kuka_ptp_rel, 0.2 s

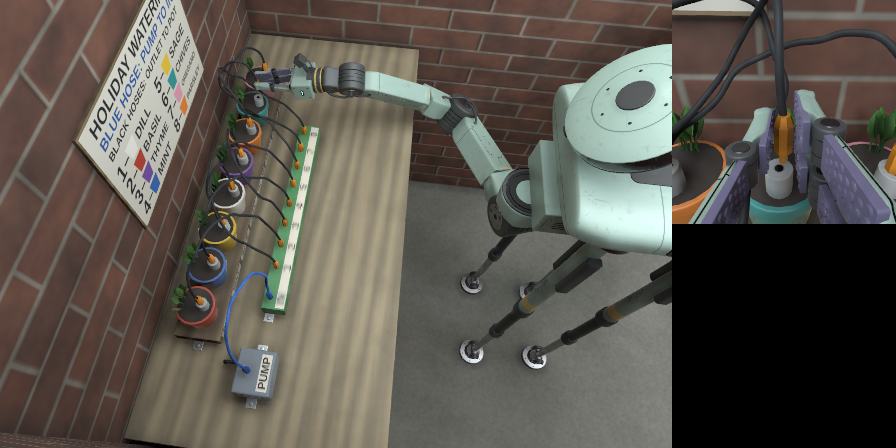R joints 71 82 -60 94 -126 45 25, 922 -256 185, 98 -1 -18, -1 -100 1, 14. Torso joints 487. Base. Camera 601 621 1131, 6 -45 -89, -99 -13 0

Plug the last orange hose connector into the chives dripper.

PTP_REL {A1 -0.62, A2 -0.12, A3 -0.20, A4 -0.97, A5 0.01, A6 -0.85, A7 -0.62}
GRIP(0.0)
